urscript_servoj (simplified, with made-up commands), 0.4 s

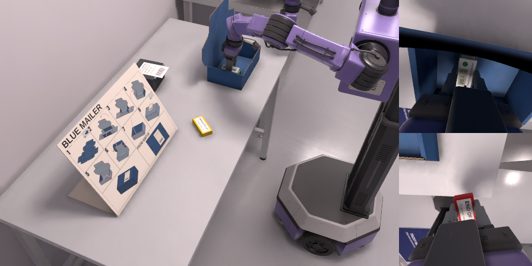R joints 132 59 44 130 -55 -83 73, 390 -220 106, 0 0 -100, 20 -98 0, 41. L joints 107 2 49 69 -40 -69 71, 572 10 38, 7 0 -100, -4 -100 0, 37. Torso joints 710. Base. Camera 171 1344 1060, 27 -65 -72, -93 -38 0
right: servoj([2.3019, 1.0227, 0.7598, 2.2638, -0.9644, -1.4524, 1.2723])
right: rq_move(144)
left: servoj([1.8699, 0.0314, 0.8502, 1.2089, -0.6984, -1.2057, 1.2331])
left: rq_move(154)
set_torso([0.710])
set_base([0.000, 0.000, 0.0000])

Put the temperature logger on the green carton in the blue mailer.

right: servoj([2.2608, 0.8232, 0.8440, 2.1028, -0.8643, -1.4140, 1.3103])
right: rq_move(160)
left: servoj([1.8819, 0.0464, 0.8702, 1.2173, -0.6970, -1.2315, 1.2415])
left: rq_move(113)
set_torso([0.711])
set_base([0.000, 0.000, -0.0003])
